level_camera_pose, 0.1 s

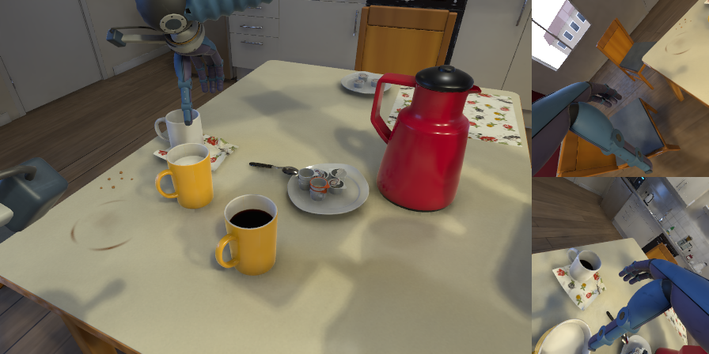R -141 298 672, 0 100 6, 15 -6 99, 116, tips 15 -27 139, 23 111 142, 6 111 142, -11 112 138. L -220 246 86, 0 100 0, 90 0 -44, 116, tips 15 27 139, 23 -111 142, 6 -111 142, -10 -112 137. Camera 480, -1 59 81, 100 2 0
R465574418500600506515494599116t500500500i500500500m500500500r500500500 L445561271500600500590500456116t500500500i500500500m500500500r500500500

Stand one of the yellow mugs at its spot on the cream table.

R462575405502598521512478597116i500499500 L445562271500600500590500456116
